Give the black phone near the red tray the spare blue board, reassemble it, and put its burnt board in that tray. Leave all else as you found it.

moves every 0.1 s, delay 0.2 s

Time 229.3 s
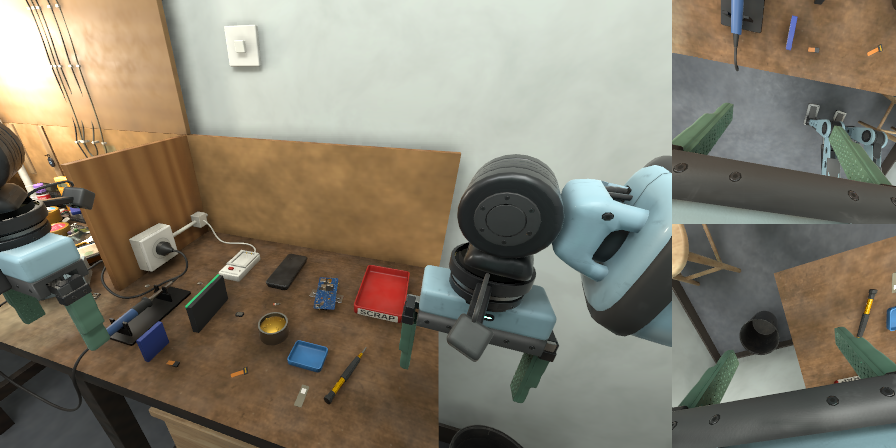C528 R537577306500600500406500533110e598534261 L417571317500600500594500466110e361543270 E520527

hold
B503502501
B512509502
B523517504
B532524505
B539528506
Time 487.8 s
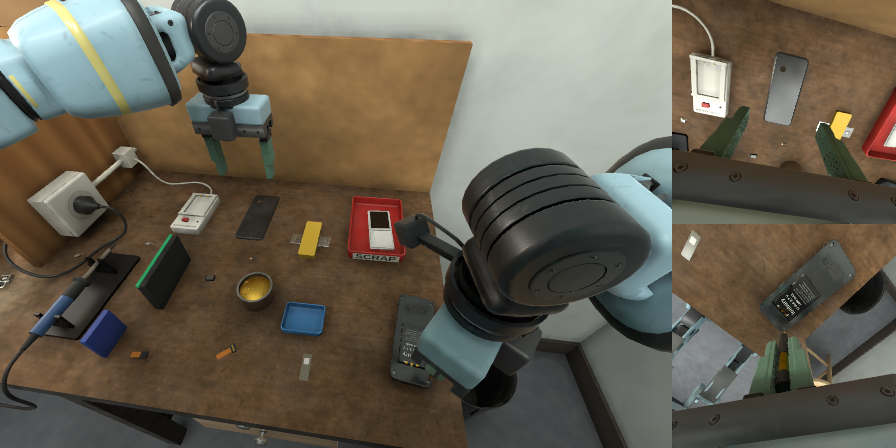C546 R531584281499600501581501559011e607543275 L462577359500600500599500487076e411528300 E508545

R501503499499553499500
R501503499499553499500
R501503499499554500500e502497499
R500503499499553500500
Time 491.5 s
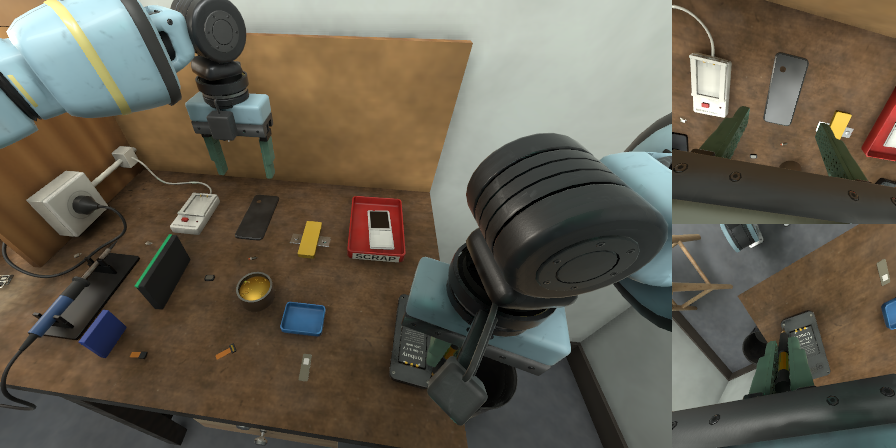C546 R531582281500600500402500518011e607535275 L461577359500600500599500487076e411528300 E508545

R500500500501447500500
R500500500501447500500e501503500
R500500500500447500500
R500500500500448500500
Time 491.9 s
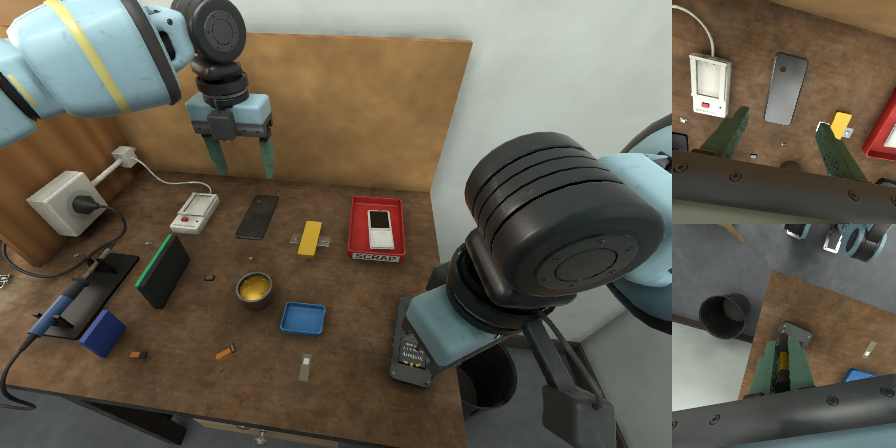C546 R531582281500600500419500442011e607537275 L461576359500600500599500487076e411528300 E508545

R500501500500448501500
R500500500501447500500
R500500500501447500500e499502501
R499500500501447500500
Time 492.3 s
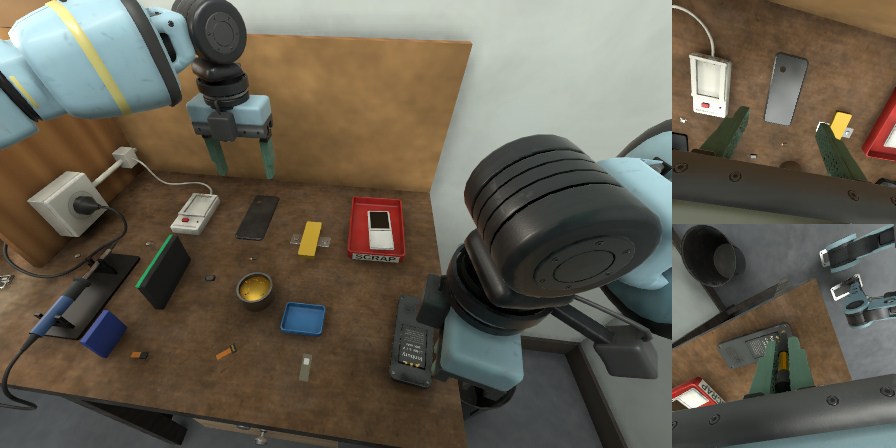C546 R531582281499600500486500401011e607540275 L461577359500600500599500487076e411528300 E508545

R500500500500448500500
R500500500500448500500
R500500500501447501500e501503499
R500500500501447501500
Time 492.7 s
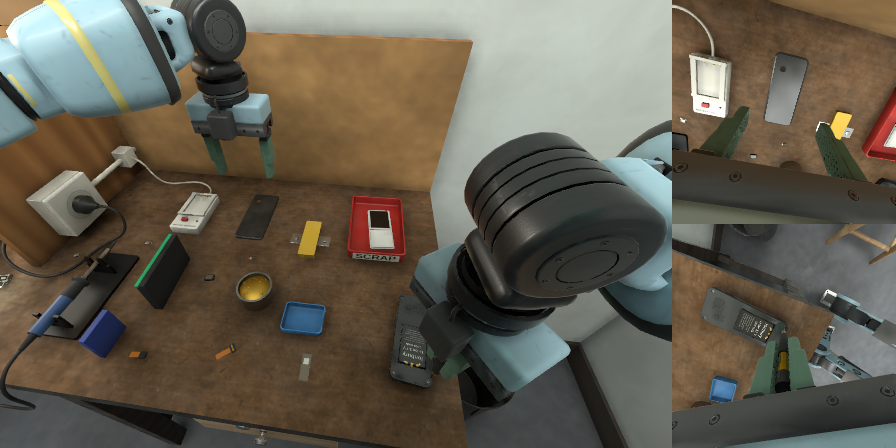C546 R531582281500600500561500421011e606541276 L461576358500600500599500487076e411528300 E508545

R500500500501447500500
R500500500500448500500
R500500500500448500500e501499500
R500500500501447500500e502488499
